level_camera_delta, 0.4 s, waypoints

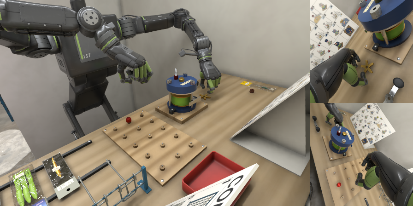R -76 233 541, 0 100 0, 99 0 -15, 13, tips 18 27 106, 18 67 108, 6 43 74, -10 40 66, -22 39 60. L 214 379 749, 0 100 1, -24 -1 97, 22, tips 16 -21 106, 17 -73 108, 6 -44 74, -10 -40 66, -22 -39 59. Base. Camera 408, -3 49 87, 100 7 0

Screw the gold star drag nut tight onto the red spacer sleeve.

R500500500500500500501t500499500i500501500m500500500r500500500l500500499 L501536497500500500501t500500500i499500500m500500500r500500499l500500500 B500500500
